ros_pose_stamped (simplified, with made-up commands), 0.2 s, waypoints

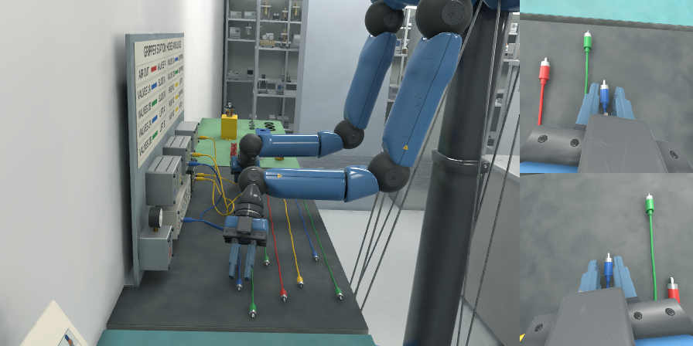R 493 -329 28, 12 -70 -71, -99 -17 0, 23. L 494 351 29, 12 70 -70, 99 -17 0, 23. Base. Camera 509 1245 529, -5 -96 -29, -100 4 5
right_pose: {position: {x: 0.4928, y: -0.3294, z: 0.0276}, orientation: {x: 0.707, y: -0.595, z: 0.291, w: 0.248}}
right_gripper: {position: 0.0228}
left_pose: {position: {x: 0.4941, y: 0.3509, z: 0.0287}, orientation: {x: -0.707, y: -0.594, z: -0.293, w: 0.249}}
left_gripper: {position: 0.0228}
base: {forward: 0.0000, left: 0.0000, turn_left: 0.000}

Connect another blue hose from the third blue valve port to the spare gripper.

right_pose: {position: {x: 0.4918, y: -0.3291, z: 0.0176}, orientation: {x: 0.708, y: -0.595, z: 0.291, w: 0.246}}
left_pose: {position: {x: 0.4946, y: 0.3508, z: 0.0182}, orientation: {x: -0.708, y: -0.593, z: -0.293, w: 0.247}}
base: {forward: 0.0001, left: 0.0000, turn_left: 0.000}
